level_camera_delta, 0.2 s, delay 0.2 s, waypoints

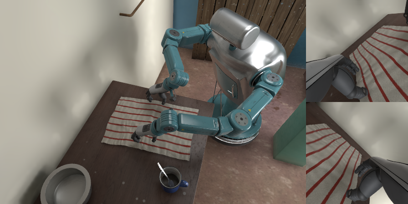R -25 858 683, -1 100 1, -93 -2 37, 54, tips 15 13 124, 21 81 125, 4 81 125. L -78 855 458, -1 100 0, 99 1 -14, 53, tips 15 -13 124, 21 -81 125, 4 -81 125. Camera 903, -4 78 62, 100 5 0

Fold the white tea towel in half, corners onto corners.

R499507500500500500502t500499500i500501500m500501500 L496508512500505501502t500501500i500499500m500499500
